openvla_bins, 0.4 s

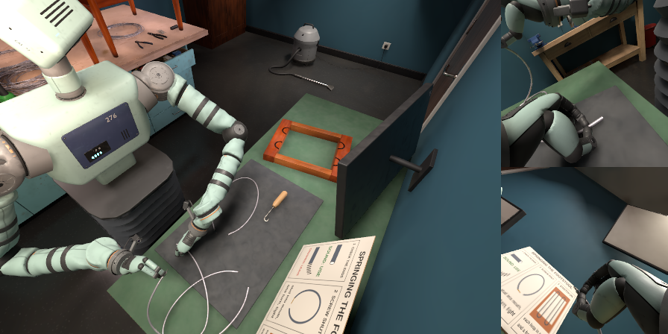R -222 285 616, 84 53 13, 41 -44 -80, 0, tips 15 32 91, 16 43 92, 6 38 52. L -239 291 841, -29 52 80, 42 -68 60, 0, tips 15 -31 90, 16 -43 92, 6 -36 54. Base. Camera 834, 1 -65 -76

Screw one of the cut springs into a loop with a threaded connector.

128 128 128 128 128 128 1 128 128 128 128 128 128 128 128 128 128 123 123 128 128 128 2 127 129 129 127 128 129 128 127 127 128 128 128
